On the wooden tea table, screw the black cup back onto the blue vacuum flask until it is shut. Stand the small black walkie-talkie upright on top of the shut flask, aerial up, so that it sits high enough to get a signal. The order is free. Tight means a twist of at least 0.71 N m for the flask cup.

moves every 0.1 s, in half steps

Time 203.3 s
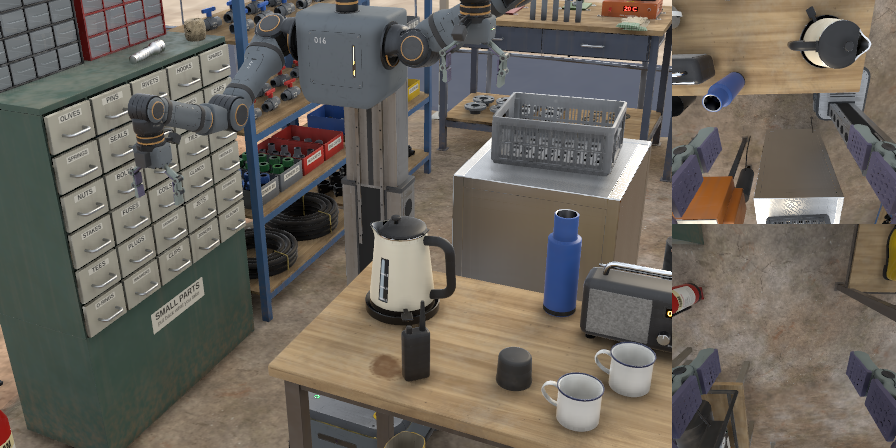C525 R393692711500600500587500451106e430661778 L574622684500600500413500549106e612584754

R500498503 L500498503
L501500501
L505504491496498502500
L513512474490496505500
L522524450485492508500
L534538425478488509500
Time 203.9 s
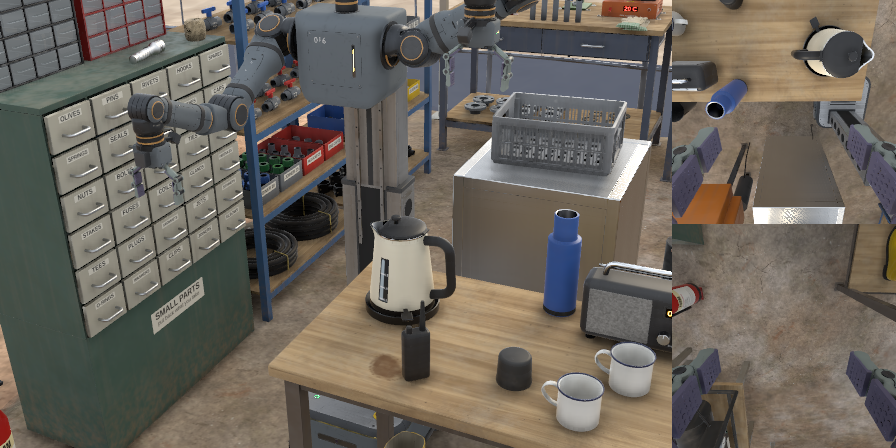C525 R393692711500600500587500451106e430661778 L576624679498600496412500547106e613586753

L544552402472484513500
L553568383467480516500
L558584369463478517500
L561602360461474516500
L560622357460472514500
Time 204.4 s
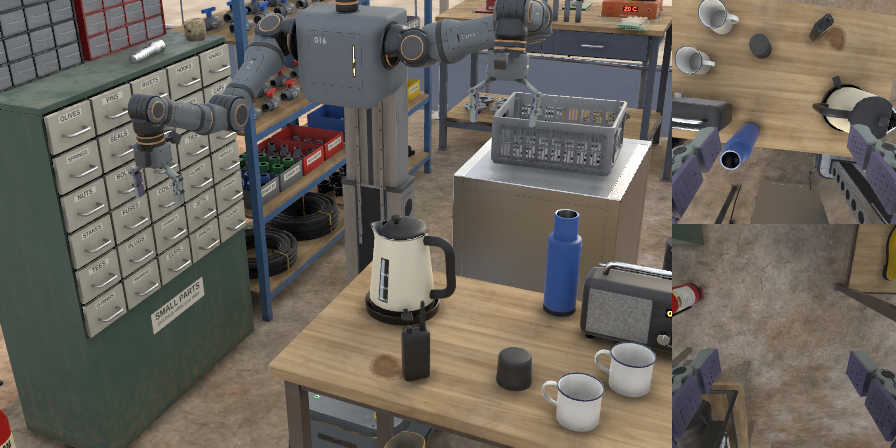C525 R393692711500600500587500451106e430661778 L587639655489596474406499535106e618605745

L556638359461468513500
L547654366464468510500e484668455
L534666380468470508500
L518672394472472504500
L503674414476476502500
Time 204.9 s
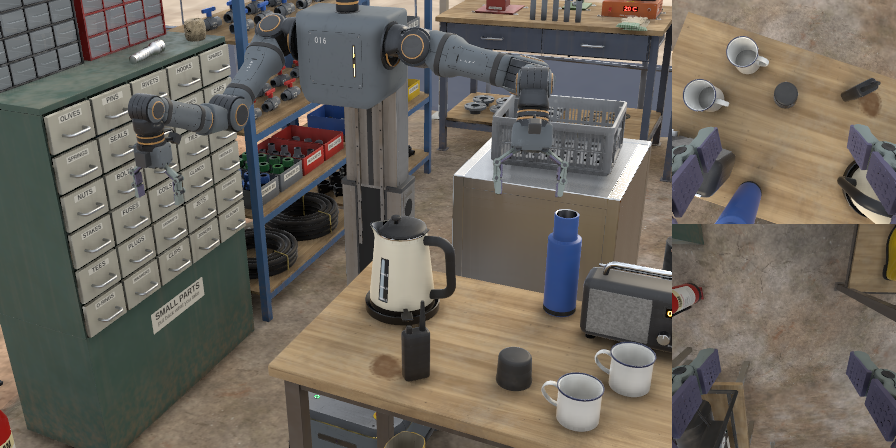C525 R393692711500600500587500451106e430661778 L595670631490587453401497516106e616635737

L487666431480480498500
L475654447484484496500
L467634462487488496500
L465610476490492496500
L470584486491494498500
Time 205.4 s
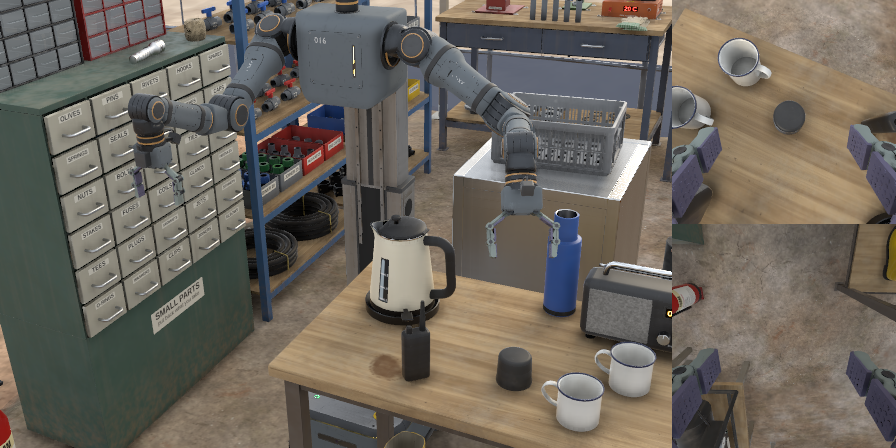C525 R393692711500600500587500451106e430662778 L591696622495583445400499508106e604657734

L477556492
hold
hold
L497500503
hold
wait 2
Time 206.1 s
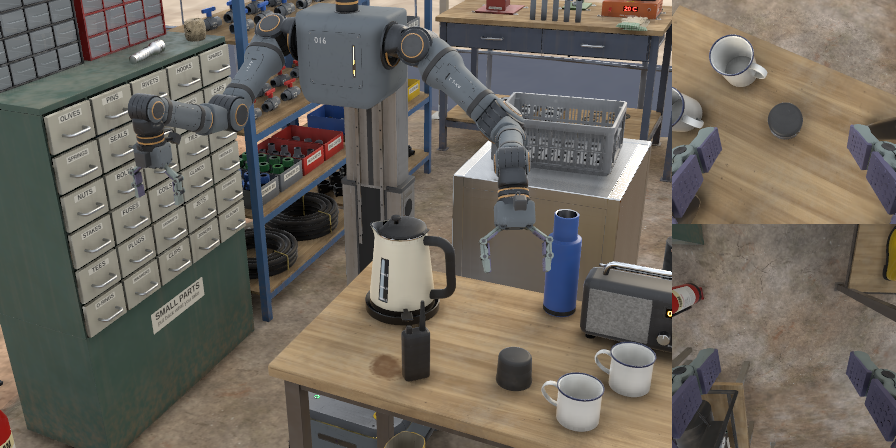C525 R393692711500600500587500451106e430661778 L588703620496582443400500506106e601662734

hold
hold
hold
L499496507
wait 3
L500496503
hold
hold
R500502503 L500500503
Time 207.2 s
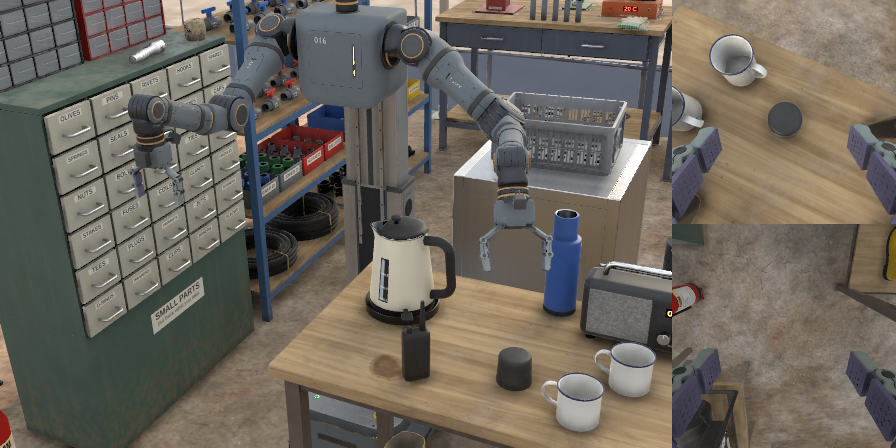C525 R393692711500600500587500451106e430661778 L588703621496582443400500506106e601662734

R500510503e500510500 L500508503e497512497
R500522503e500522500 L500522503e497526497
R500540503e500540500 L500538503e497542497
R500554503e500552500 L500554503e496554499
R500566503e501560501 L499564501e496562499
